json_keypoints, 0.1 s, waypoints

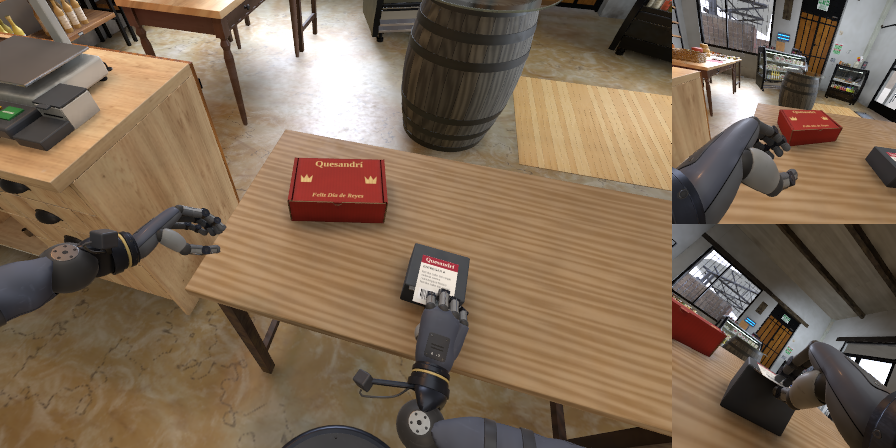R 401 -189 879, 78 -28 -55, 52 -19 83, 4, tips 15 37 125, 21 55 126, 4 56 126, -13 53 122, -27 54 109. L 490 230 968, 10 -77 -63, -99 1 -17, 28, tips 15 -26 124, 21 -69 125, 4 -68 125, -13 -69 121, -28 -71 109. Base. Head 0 52. Camera 125 0 1479, 61 0 -79, 0 -100 0
{"right": {"points": [307.0, -154.6, 945.4, 394.7, -186.4, 869.0, 407.1, -190.9, 888.8], "thumb": [15.0, 36.7, 125.2], "index": [21.1, 55.1, 126.2], "middle": [4.0, 56.0, 125.9], "ring": [-12.9, 52.5, 122.0], "little": [-27.4, 53.8, 109.5]}, "left": {"points": [477.8, 322.3, 1043.8, 466.3, 230.1, 964.1, 513.4, 229.6, 972.3], "thumb": [14.9, -25.5, 124.3], "index": [20.9, -68.7, 125.5], "middle": [4.4, -67.8, 125.0], "ring": [-12.9, -68.9, 121.4], "little": [-27.7, -71.0, 109.4]}, "base": [0.0, 0.0, 0.000], "head": [-0.001, 0.909]}

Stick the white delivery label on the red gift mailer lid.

{"right": {"points": [307.8, -155.1, 944.5, 396.3, -187.2, 869.4, 406.8, -191.0, 886.0], "thumb": [16.0, 46.7, 122.4], "index": [21.1, 51.8, 124.2], "middle": [4.0, 49.7, 124.2], "ring": [-12.8, 52.6, 121.7], "little": [-27.2, 50.2, 109.4]}, "left": {"points": [477.9, 321.5, 1043.9, 466.3, 229.4, 964.3, 513.5, 228.8, 972.5], "thumb": [14.9, -25.6, 124.3], "index": [20.9, -68.5, 125.4], "ring": [-12.8, -68.2, 121.4], "little": [-27.8, -70.7, 109.5]}, "base": [0.3, 0.0, 0.000], "head": [0.002, 0.908]}
